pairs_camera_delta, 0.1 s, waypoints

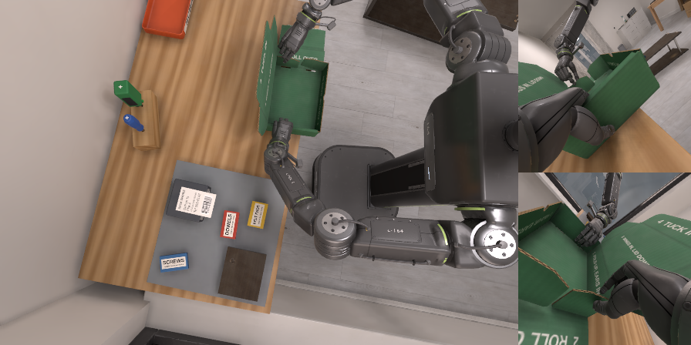R 95 -392 1023, -32 28 90, -44 80 -41, 7, tips 13 25 105, 13 52 105, 5 36 62, -9 34 55, -18 33 49. L 93 -147 1052, 5 -14 99, -25 96 14, 5, tips 13 -30 103, 18 -48 105, 4 -48 104, -11 -52 102, -24 -47 92. Base. Camera 1865, 2 -13 -99

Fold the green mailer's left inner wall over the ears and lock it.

R: position x=-1 y=-5 z=-27 rotation rx=+0.0 ry=-0.5 rz=-3.7 grip=-1 thumb thumb_x=+0 thumb_y=+1 thumb_z=+0 index index_x=+0 index_y=-1 index_z=-1 middle middle_x=+0 middle_y=+0 middle_z=+0 ring ring_x=+1 ring_y=-1 ring_z=-1 little little_x=+0 little_y=+0 little_z=+0 | L: position x=-1 y=+0 z=+0 rotation rx=-0.3 ry=+0.1 rz=-0.4 grip=-5 thumb thumb_x=-1 thumb_y=-13 thumb_z=-5 index index_x=-1 index_y=+9 index_z=-3 middle middle_x=+0 middle_y=+2 middle_z=-1 ring ring_x=+0 ring_y=+0 ring_z=+0 little little_x=+0 little_y=+0 little_z=+0 | base forward=+0 left=+0 turn_left=+0.0
